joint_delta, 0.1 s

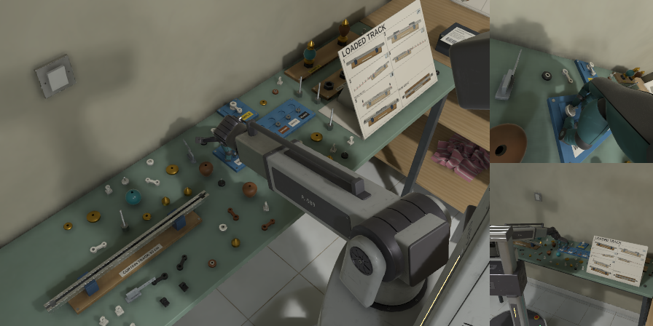R joints 33 70 122 -31 -44 54, 574 -411 11, -1 0 -100, 35 -94 0, 7, tips 17 28 103, 18 66 103, 7 34 80, -9 30 72, -18 31 65. Torso joints 693. Base. Camera 94 598 1203, 26 -62 -74, -92 -39 0

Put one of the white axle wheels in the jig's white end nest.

R500499501500500500505t500498500i499504502m500500500r500500500l500500501 B500500500
